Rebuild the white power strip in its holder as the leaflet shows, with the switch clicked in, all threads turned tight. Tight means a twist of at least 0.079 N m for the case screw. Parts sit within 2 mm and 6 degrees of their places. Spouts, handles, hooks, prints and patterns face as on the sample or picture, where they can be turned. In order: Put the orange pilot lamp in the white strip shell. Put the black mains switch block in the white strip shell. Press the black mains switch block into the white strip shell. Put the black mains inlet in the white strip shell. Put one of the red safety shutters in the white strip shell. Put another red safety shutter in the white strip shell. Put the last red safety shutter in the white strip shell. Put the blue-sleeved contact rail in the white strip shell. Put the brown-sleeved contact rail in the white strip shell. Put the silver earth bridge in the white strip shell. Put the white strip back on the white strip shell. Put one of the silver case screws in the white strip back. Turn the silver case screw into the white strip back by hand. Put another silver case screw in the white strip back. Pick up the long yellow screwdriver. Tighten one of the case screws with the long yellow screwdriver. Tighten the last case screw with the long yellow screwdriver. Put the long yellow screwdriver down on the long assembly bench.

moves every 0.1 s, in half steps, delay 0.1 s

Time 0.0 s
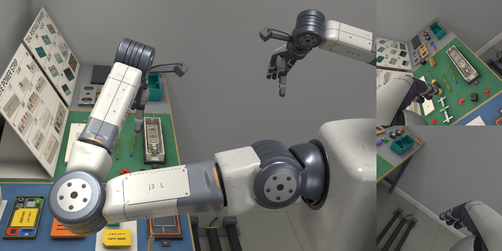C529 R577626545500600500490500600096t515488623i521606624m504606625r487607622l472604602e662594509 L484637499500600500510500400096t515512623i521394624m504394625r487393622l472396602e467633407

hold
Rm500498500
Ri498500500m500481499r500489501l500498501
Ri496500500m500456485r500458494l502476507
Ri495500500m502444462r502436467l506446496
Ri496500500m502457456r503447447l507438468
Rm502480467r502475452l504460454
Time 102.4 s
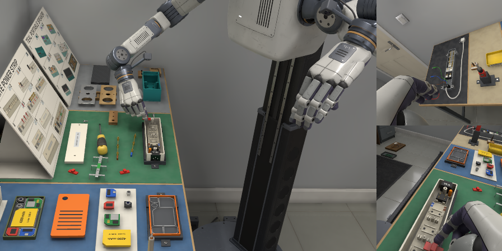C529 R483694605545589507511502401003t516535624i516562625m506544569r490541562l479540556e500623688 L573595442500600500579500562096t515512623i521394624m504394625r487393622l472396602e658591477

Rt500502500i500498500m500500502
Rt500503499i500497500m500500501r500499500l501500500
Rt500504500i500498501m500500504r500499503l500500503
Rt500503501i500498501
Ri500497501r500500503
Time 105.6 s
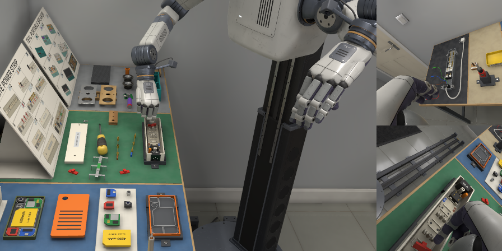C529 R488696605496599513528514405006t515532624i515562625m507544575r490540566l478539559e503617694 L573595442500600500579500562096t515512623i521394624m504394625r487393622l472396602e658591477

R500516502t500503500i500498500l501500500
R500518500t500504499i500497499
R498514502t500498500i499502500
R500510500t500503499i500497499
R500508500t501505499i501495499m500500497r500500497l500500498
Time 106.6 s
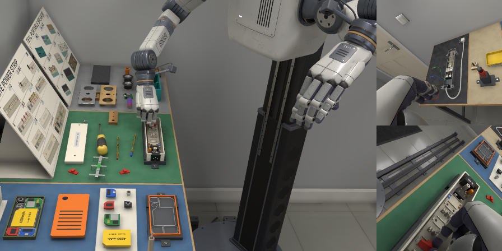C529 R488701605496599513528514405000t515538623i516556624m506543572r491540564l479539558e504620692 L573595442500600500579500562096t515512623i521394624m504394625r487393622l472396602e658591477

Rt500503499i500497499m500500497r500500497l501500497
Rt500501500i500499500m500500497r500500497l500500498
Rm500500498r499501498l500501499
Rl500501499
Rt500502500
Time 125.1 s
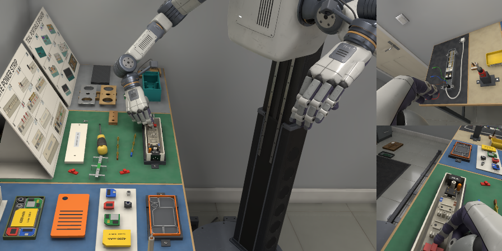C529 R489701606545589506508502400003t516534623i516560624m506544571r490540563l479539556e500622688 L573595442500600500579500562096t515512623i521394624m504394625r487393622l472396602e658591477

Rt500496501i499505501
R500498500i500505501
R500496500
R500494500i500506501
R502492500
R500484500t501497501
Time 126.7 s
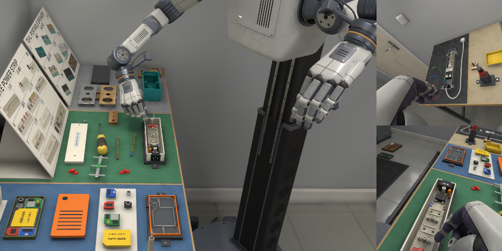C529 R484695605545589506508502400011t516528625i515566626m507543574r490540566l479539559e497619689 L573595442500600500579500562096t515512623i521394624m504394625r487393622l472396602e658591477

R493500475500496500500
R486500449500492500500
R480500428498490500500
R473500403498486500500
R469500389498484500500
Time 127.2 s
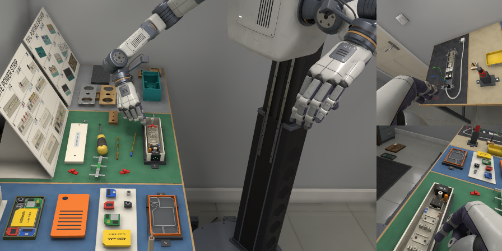C529 R481695595545589508513502401011t515528624i515566626m507543574r490540566l479539559e493628677 L573595442500600500579500562096t515512623i521394624m504394625r487393622l472396602e658591477

R468500379500482500500
R468498379500482500500
R468498381498482500500
R468500381498482502500
R468500381498482502500
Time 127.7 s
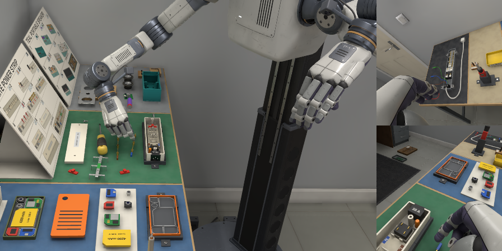C529 R474694569544589513527501404011t515528624i515566626m507543574r490540566l479539559e485635652 L573595442500600500579500562096t515512623i521394624m504394625r487393622l472396602e658591477

R468500381498482500500
R472500395498484500500
R476500412500488500500
R483504442500492502500
R490506465
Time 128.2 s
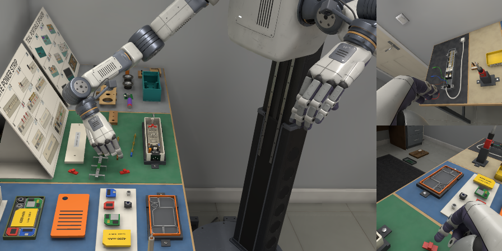C529 R466695541542589519541500409011t515528624i515566626m507543574r490540566l479539559e479631614 L573595442500600500579500562096t515512623i521394624m504394625r487393622l472396602e658591477

R496508486
hold
hold
hold
R500500500500498500500
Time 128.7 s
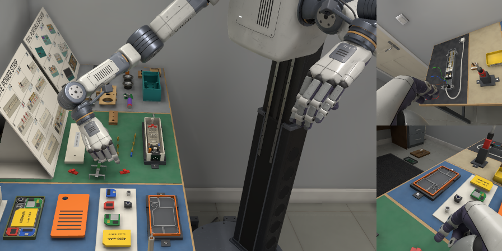C529 R465696538541589519541500409011t515528624i515566626m507543574r490540566l479539559e479630612 L573595442500600500579500562096t515512623i521394624m504394625r487393622l472396602e658591477

hold
hold
hold
R523514505
R543530509
R544546511
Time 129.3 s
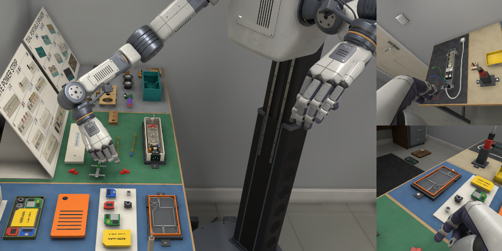C529 R468697539541589519542500409011t515528624i515566626m507543574r490540566l479539559e481633613 L573595442500600500579500562096t515512623i521394624m504394625r487393622l472396602e658591477

R523548505
R506542501
R502532500
R498518498
R500508498
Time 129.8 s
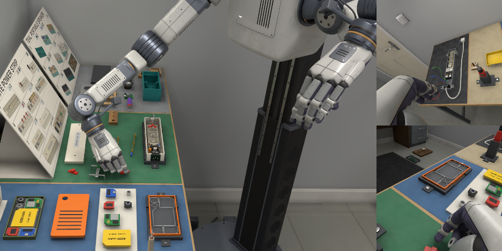C529 R472706540541589519542500409011t515528624i515566626m507543574r490540566l479539559e484634612 L573595442500600500579500562096t515512623i521394624m504394625r487393622l472396602e658591477

R500502500
hold
Rt500505500i500495500
hold
Ri500494500
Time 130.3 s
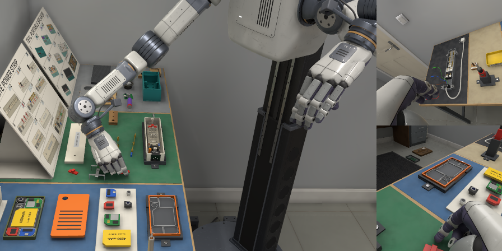C529 R472707540541589519542500409009t515530624i515564626m507543574r490540566l479539559e484634611 L573595442500600500579500562096t515512623i521394624m504394625r487393622l472396602e658591477

Rt500504500i500494500
Rt500503500i501494500
Rt500504500i501494500
Rt500502500i500496499
Rt501506498i501493497m500500498r500500498l500501498
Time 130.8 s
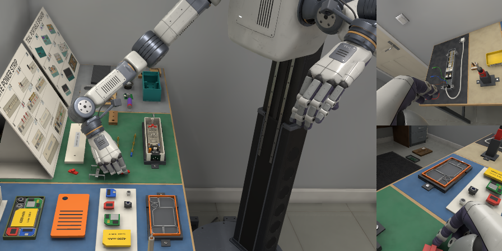C529 R472707540541589519542500409002t515534625i516558627m507543574r490540566l479539559e484634611 L573595442500600500579500562096t515512623i521394624m504394625r487393622l472396602e658591477

Rt501507498i501493497m500500497r500500497l500500497
Rt501510497i502491497
Rm500500497r500500497l501500497
Rm500500497r500500497
Rt501508498m500500497l501501498
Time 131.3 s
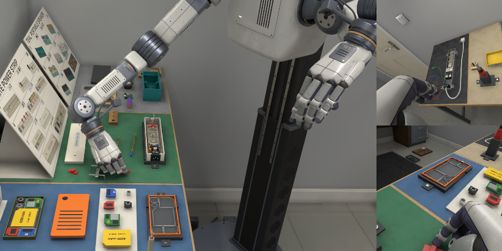C529 R472707540541589519542500409001t515534624i517557626m507544571r490540563l479539556e484634611 L573595442500600500579500562096t515512623i521394624m504394625r487393622l472396602e658591477

Rm500500497r500500497l500500498
hold
Rm500500497r500501498l500501498
hold
hold
R500488500m500501499r500501499l500501499
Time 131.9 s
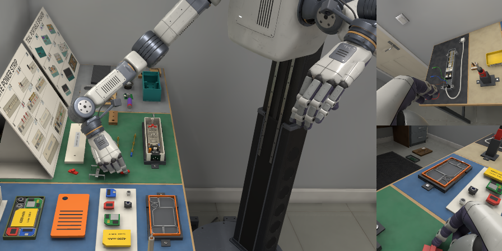C529 R472707540541589519542500409001t515534624i517556626m507544566r490541559l479540553e484634611 L573595442500600500579500562096t515512623i521394624m504394625r487393622l472396602e658591477

R500472500
R500448504500502500500
R503436512e484498554
R510440531500506500500
R518456552500510500500
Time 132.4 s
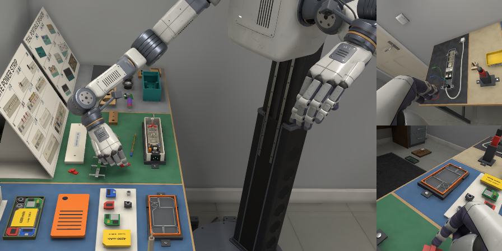C529 R472697541541589519541500409001t515534624i517556626m507545565r490542558l478541552e481635621 L573595442500600500579500562096t515512623i521394624m504394625r487393622l472396602e658591477

R527478579500516498500
R532492599498518498500t502509498i500492498r499501500
R538500614498522498500
R540500618500522498500
R540500618500522498500
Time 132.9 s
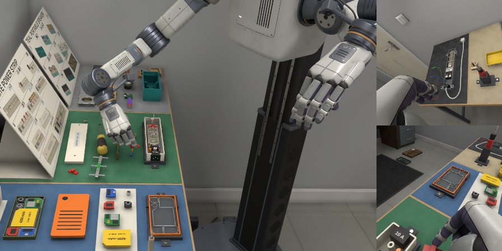C529 R478693559543589513530499405001t516535625i516557626m507545565r490542558l478541552e485637646 L573595442500600500579500562096t515512623i521394624m504394625r487393622l472396602e658591477

R538500616500522498500
R537502610500522498500
R534502603500520500500
R527504579498514500500
R519512558500510500500
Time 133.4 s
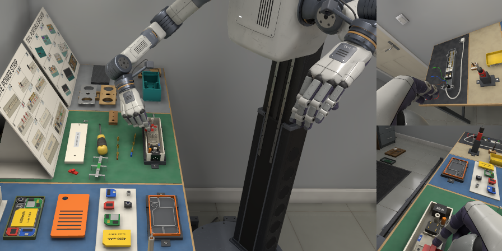C529 R488693588545589504510499401001t516535625i516557626m507545565r490542558l478541552e497627682 L573595442500600500579500562096t515512623i521394624m504394625r487393622l472396602e658591477

R512528533500506498500
R504540514
R500532502
hold
R500502500
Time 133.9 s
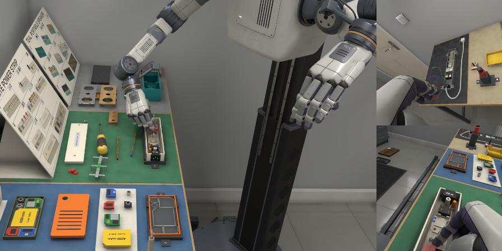C529 R490699594546589502506498400001t516535625i516557626m507545565r490542558l478541552e500627684 L573595442500600500579500562096t515512623i521394624m504394625r487393622l472396602e658591477

hold
hold
R500506496504496502500
R499510492506490503500
R499512492506490503500
R500510498
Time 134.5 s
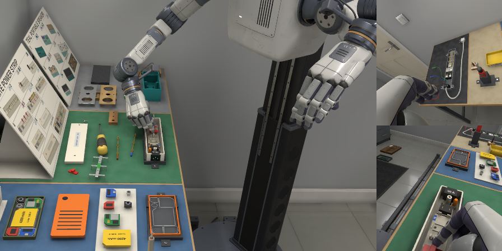C529 R490701594544589506510501401001t516535625i516557626m507545565r490542558l478541552e499628681 L573595442500600500579500562096t515512623i521394624m504394625r487393622l472396602e658591477

R502508502
R502506502
R500504500
hold
R500502498
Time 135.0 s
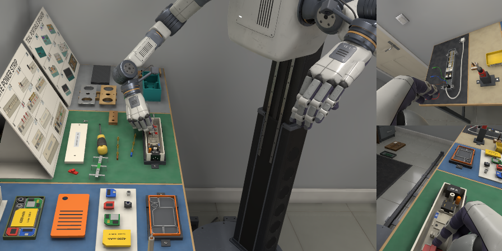C529 R490702594544590507512502401001t516535625i516557626m507545565r490542558l478541552e499629681 L573595442500600500579500562096t515512623i521394624m504394625r487393622l472396602e658591477

hold
hold
Rt500509497
hold
Rt500504499i501496499
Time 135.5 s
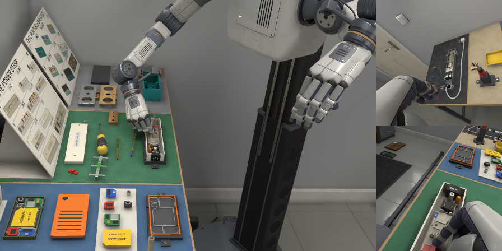C529 R490702594544590507512502401001t516534625i516556626m507545565r490542558l478541552e499629680 L573595442500600500579500562096t515512623i521394624m504394625r487393622l472396602e658591477

Rt501500500i500501500
Rt501498500i500502500
Rt500496500i499505500
Rt500492500i498510500m500500502r500500502l500499502
Rt500492500i499512499m500501504r500500503l500498503
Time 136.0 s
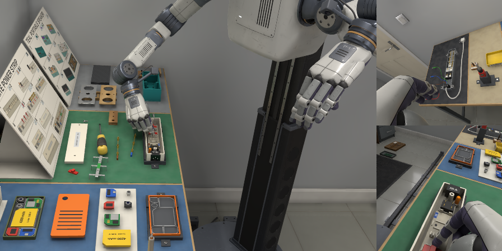C529 R490702594544590507512502401002t515533624i516556625m507545565r490542558l478541552e499629680 L573595442500600500579500562096t515512623i521394624m504394625r487393622l472396602e658591477

Rt500491500i499513500m500499507r500500504l501498503
Rt499490501i498514501r500498505l501498503
Rt499489501i497515502m499500502l501499503
Rt500498501i499508502m499500503r500499504l500500504
R502500500t500503500i500503502m500499500r501500500l500501501
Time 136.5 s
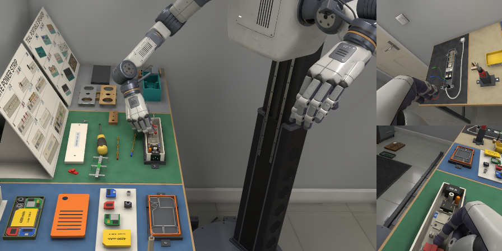C529 R490702594544590506511502401003t516533623i516557622m506544571r490540564l479539557e499629681 L573595442500600500579500562096t515512623i521394624m504394625r487393622l472396602e658591477

R502498500i500502502m500500497r500500497l500501498
R504496500m500500497r500500497
R504494500t500503499i499500500m500500497r500500497
Rt500502500i500501500m500500497r500500497l501501498
Rt500501500r500501498
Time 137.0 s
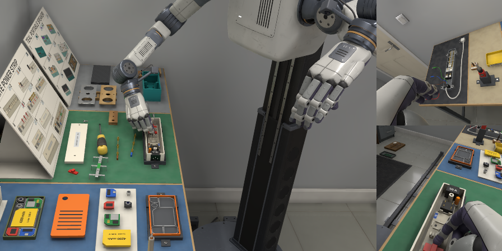C529 R490701594544590507511502401002t516534623i516558624m506544569r490541561l478540556e499628681 L573595442500600500579500562096t515512623i521394624m504394625r487393622l472396602e658591477

Rt500500501i500502501m500500499
Rt500499500i499503501m500500501r500501501l500500501
Rm500500502r500500502
R500500498i499502501
R500498498i500501500m500500499r500500499
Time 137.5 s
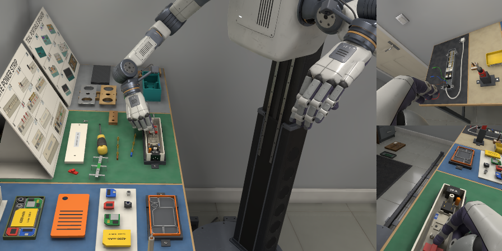C529 R490701594544590507512502401003t515533624i516559624m506544568r490541561l479540555e499628681 L573595442500600500579500562096t515512623i521394624m504394625r487393622l472396602e658591477

Rt500499500l500500499
Rt500498500i500503500
R500498500
hold
R500500500
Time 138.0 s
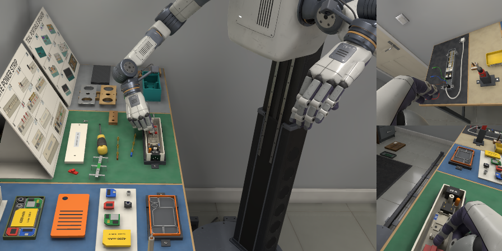C529 R490701594544590507512502401005t515531623i516559624m506544567r490541560l478540554e498628681 L573595442500600500579500562096t515512623i521394624m504394625r487393622l472396602e658591477

hold
R500500500i500502500
R500494500i500503501
R496484500
R490468499
R482464498t500498500m500500502r500500501l501500501
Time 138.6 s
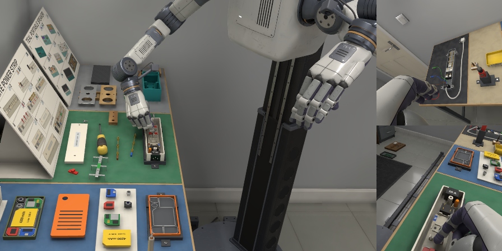C529 R490698594544590507512502401007t515531623i516562625m506544567r490541560l478540554e498627682 L573595442500600500579500562096t515512623i521394624m504394625r487393622l472396602e658591477

R471474495t500498501i499501501r500500502l500500502
R469490496t500498501i499502501m500500502r500500503
Rm500500502r499500503
R494500501t500499500i499501500m500500502r500500502l500500502
Rm500500502r500500502
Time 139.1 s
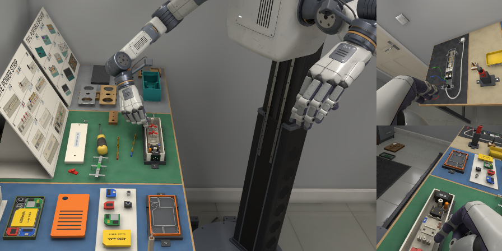C529 R485695593544590507512502401010t515529624i515565626m507544570r490541563l478540557e495626681 L573595442500600500579500562096t515512623i521394624m504394625r487393622l472396602e658591477

Ri500501500m500500502r500500502
R500500498m500500502l500500501
R493500493500502502500m500500502r500499501
R482500484500504502500m500500502r500499501
R464500468500508502500l501499501
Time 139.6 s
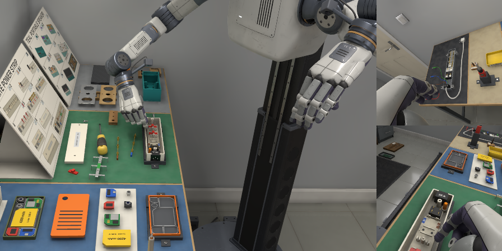C529 R483694592543590506510502401011t515528624i516566626m507544573r490540566l478540558e495627680 L573595442500600500579500562096t515512623i521394624m504394625r487393622l472396602e658591477

R448500452498512500500
R432500433498516502500
R423500424498516504500m500500501
R416500417500518504500
R414500417500518504500
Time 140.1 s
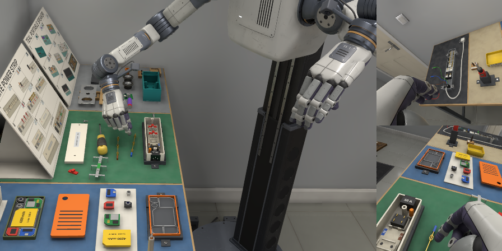C529 R467695576542591501499501400011t515528624i516566626m507543574r490540566l479539559e490633665 L573595442500600500579500562096t515512623i521394624m504394625r487393622l472396602e658591477

R412500418498520504500
R414500419498518504500
R416500417498518504500
R414498417500518504500
R414498417500520504500
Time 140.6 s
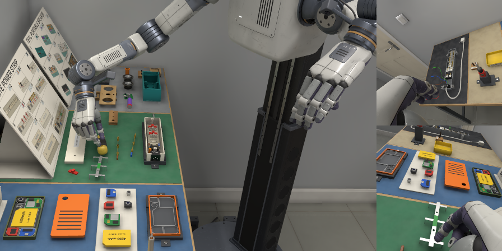C529 R447695556540592494483501401011t515528624i516566626m507543574r490540566l479539559e482635642 L573595442500600500579500562096t515512623i521394624m504394625r487393622l472396602e658591477

R416500421501520506500
R427500428499516506500
R441500442498514504500
R457504461
R475508477500506502500
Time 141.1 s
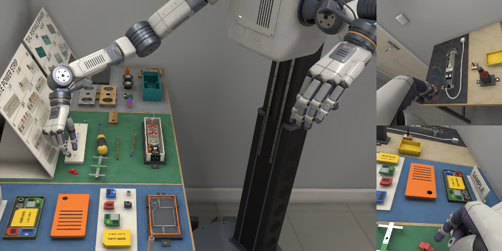C529 R430695540537592489471500404011t515528624i516566626m507543574r490540566l479539559e476629620 L573595442500600500579500562096t515512623i521394624m504394625r487393622l472396602e658591477

R489506489
R496502496
hold
hold
hold
R517516492500510500500
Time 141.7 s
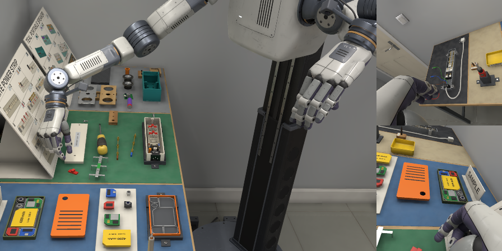C529 R429695538536593488470500405011t515528624i516566626m507543574r490540566l479539559e476628618 L573595442500600500579500562096t515512623i521394624m504394625r487393622l472396602e658591477

R532530482500518500500
R532546484500516500500
R515546492
R504544498
R500532498
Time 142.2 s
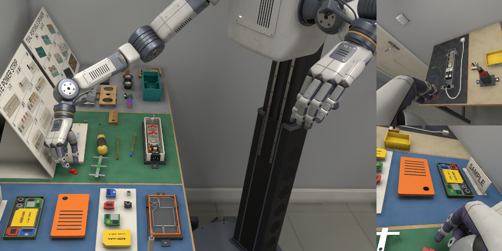C529 R433704536535593485461500408011t515528624i516566626m507543574r490540566l479539559e480633619 L573595442500600500579500562096t515512623i521394624m504394625r487393622l472396602e658591477

R498518498
R500508500
hold
hold
Rt500504500i500495500
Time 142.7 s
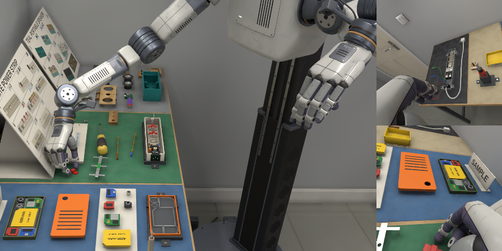C529 R433707536535593485462500408011t515528624i516566626m507543574r490540566l479539559e481633615 L573595442500600500579500562096t515512623i521394624m504394625r487393622l472396602e658591477

hold
Rt500504500i500494500
Rt500504500i501494500
Ri501494500
Rt500503500i501494500
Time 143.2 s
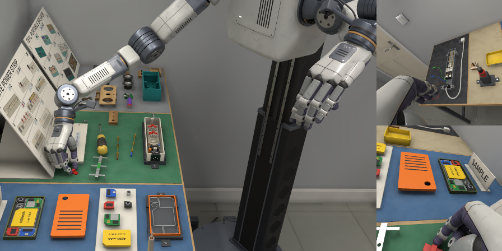C529 R433707536535593485462500408003t515533624i516558626m507544574r490540566l479539559e481633615 L573595442500600500579500562096t515512623i521394624m504394625r487393622l472396602e658591477

Rt500501500i500497499
Rt501506498i501494497m500500498r500500498l500500499
Rt501507498i501493497m500500497r500500497l500500497
Rt501509498i501492498l501500497
Rm500500497r500500497
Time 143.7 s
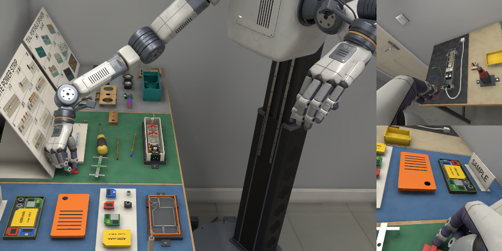C529 R433707536535593485462500408001t515534624i516557626m507544572r490540564l479539557e481633615 L573595442500600500579500562096t515512623i521394624m504394625r487393622l472396602e658591477

Rm500500497r500500497l501501498
Ri501492497m500500497l500500498
Rm500500497r500500497l500500498
Rm500500497l500500498
hold
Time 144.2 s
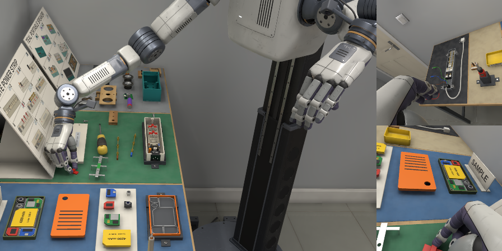C529 R433707536535593485462500408001t515534625i516556626m507544567r490540560l479540554e481633615 L573595442500600500579500562096t515512623i521394624m504394625r487393622l472396602e658591477

Rm500500497r500501498l500501499
R500498500
R500490500
R500478502m500501499r500501499l500501499
R505454505e491500543
R513436511500498500500
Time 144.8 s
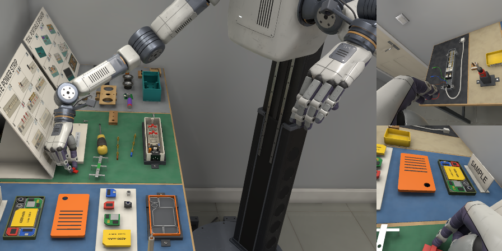C529 R433704536534593485462500408001t515534625i516556626m507544564r490541558l478541552e480633619 L573595442500600500579500562096t515512623i521394624m504394625r487393622l472396602e658591477

R531432525500492500500
R553440540500488500500
R573460556500484500500
R584478567498480498500
R593492572498478498500
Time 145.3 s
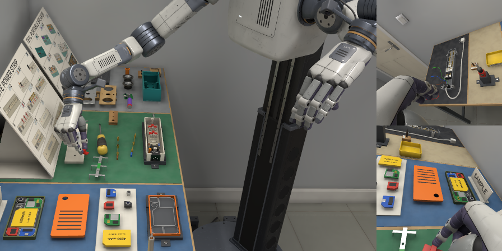C529 R442692543534593488468500405002t515534625i516556626m507545564r490541557l478541552e481634636 L573595442500600500579500562096t515512623i521394624m504394625r487393622l472396602e658591478

R593498576498478498500
R595500573500478498500
R595500575500478498500
R593500572500478498500
R593500574498478498500
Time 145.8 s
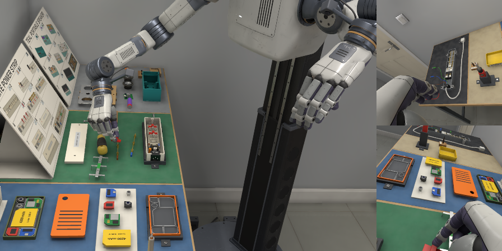C529 R467690563536593494487499401002t515534625i516556626m507545564r490541557l478541552e489634663 L573595442500600500579500562096t515512623i521394624m504394625r487393622l472396602e658591478

R593500572498478498500
R591504572500480500500
R575516560500482500500
R560530547500486498500
R538542530500490498500
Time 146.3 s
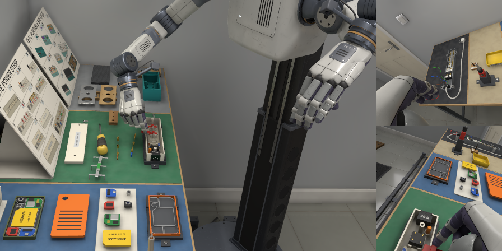C529 R488692580537593499503498400002t515534625i516556626m507545564r490541557l478541552e496629678 L573595442500600500579500562096t515512623i521394624m504394625r487393622l472396602e658591478

R522546518
R509534507
hold
hold
hold
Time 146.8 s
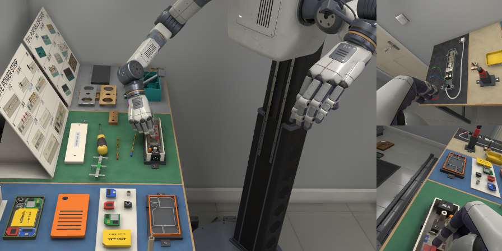C529 R492699583538593500506498400002t515534625i516556626m507545564r490541557l478541552e498630678 L573595442500600500579500562096t515512623i521394624m504394625r487393622l472396602e658591477

R499506494508496501500
R499512490515492504500
R499512490514494502500
R500508496
R502506500502500500500
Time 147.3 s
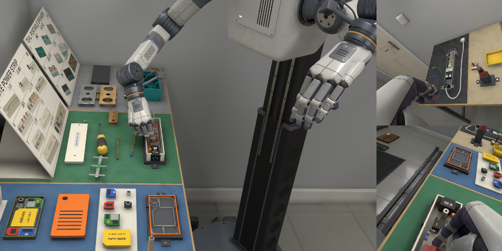C529 R492701582536593508510505401002t515534625i516556626m507545564r490541557l478541552e496632675 L573595442500600500579500562096t515512623i521394624m504394625r487393622l472396602e658591477

R502506502
R502506502
hold
hold
R500502500
